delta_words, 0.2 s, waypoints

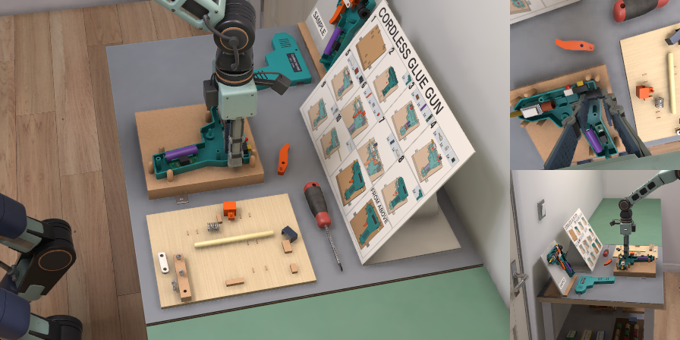R -14 995 968, -1 100 0, 22 0 -98, 26. Base. Camera 1880, 2 73 68, 100 -3 0

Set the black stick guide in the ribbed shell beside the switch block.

R right 0 tipright 1 open 3 B500500500
